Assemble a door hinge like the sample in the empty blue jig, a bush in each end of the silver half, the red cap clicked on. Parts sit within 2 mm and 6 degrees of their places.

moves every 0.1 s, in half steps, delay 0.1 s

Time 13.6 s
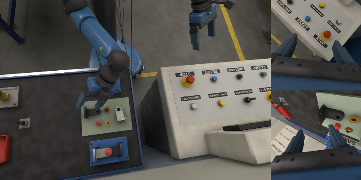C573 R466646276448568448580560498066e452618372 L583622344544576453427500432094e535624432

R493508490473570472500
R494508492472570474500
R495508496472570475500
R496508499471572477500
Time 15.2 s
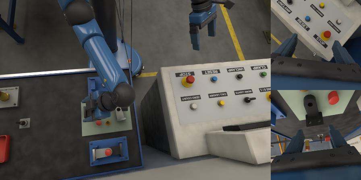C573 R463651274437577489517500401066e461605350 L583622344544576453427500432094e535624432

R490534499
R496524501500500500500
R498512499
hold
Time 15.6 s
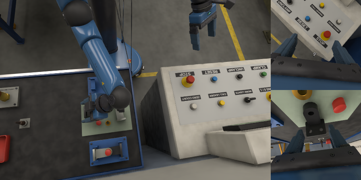C573 R460660274436576489517500401066e460605350 L583622344544576453427500432094e535624432

hold
R500500500500500500460
R500500500500500500460
R500498500500500500460
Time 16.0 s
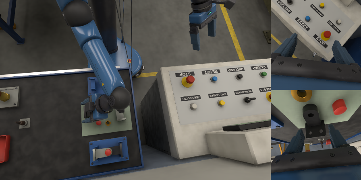C573 R460660274436576489517500401064e460605350 L583622344544576453427500432094e535624432

R500498500500500500460
R500500500500500500490
R500500500500500500490
R500500500500500500490
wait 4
R501482502500494500500
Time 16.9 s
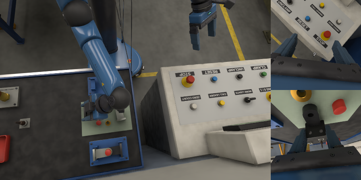C573 R460660274436576489517500401050e460605350 L583622344544576453427500432094e535624432

R503466503500486500500
R507466506500476500500
R510474509500468500500
R512476510500464500500
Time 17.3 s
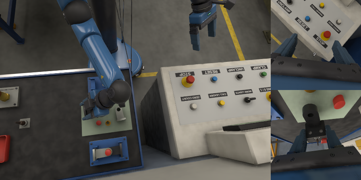C573 R461655274438577483527500404050e458609354 L583622343544576453427500432094e535624432

R510478509500464500500
R510482509499464502500
R512482508499464502500
R512482510500464500500
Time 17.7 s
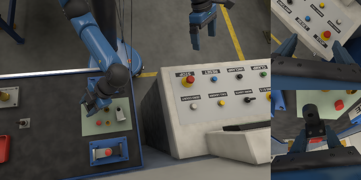C573 R464650276446576464556500417050e454615364 L583622344544576453427500432094e535624432

R514484510500464500500
R514486510500464500500
R513486512500462500500
R513486512498462499500
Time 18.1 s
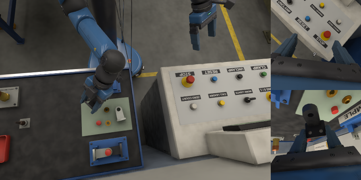C573 R467647278459577451577500436050e450619372 L583622344544576453427500432094e535624432

R514488510498464499500
R514490510500464500500
R513490512500464500500
R515490513500464500500
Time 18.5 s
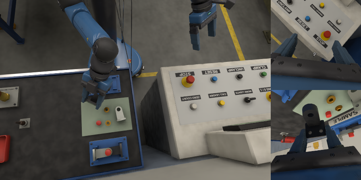C573 R470645280473576441591500458050e445622380 L583622344544576453427500432094e535624432

R515492513500464500500
R515494514500464500500
R515494514500462500500
R515494514500462500500
